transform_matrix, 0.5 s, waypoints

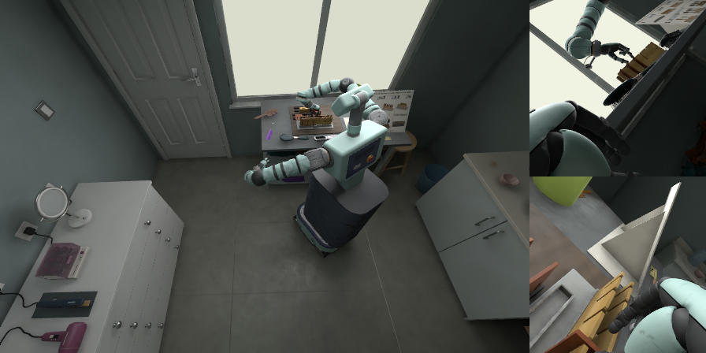R 529 -177 886, -3 -7 -100, -56 -82 8, 12, tips 13 22 105, 13 57 106, 5 36 62. L 463 296 706, 35 -61 -71, -24 68 -69, 18, tips 13 -24 105, 18 -55 105, 3 -55 106. Base. Camera -398 812 1996, 49 -28 -82, -54 -84 -4
right matrix: 0.827 -0.562 -0.030 0.529 -0.562 -0.824 -0.072 -0.177 0.016 0.076 -0.997 0.886; gripper: 0.012; thumb: 0.013 0.022 0.105; index: 0.013 0.057 0.106; middle: 0.005 0.036 0.062
left matrix: -0.905 -0.239 0.353 0.463 -0.415 0.679 -0.605 0.296 -0.096 -0.694 -0.714 0.706; gripper: 0.018; thumb: 0.013 -0.024 0.105; index: 0.018 -0.055 0.105; middle: 0.003 -0.055 0.106
base: 0.000 0.000 0.000

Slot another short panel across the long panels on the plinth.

right matrix: 0.980 -0.200 -0.003 0.542 -0.200 -0.977 -0.078 -0.198 0.013 0.077 -0.997 0.902; middle: 0.005 0.037 0.063
left matrix: -0.905 -0.239 0.353 0.463 -0.415 0.680 -0.604 0.296 -0.096 -0.693 -0.714 0.706
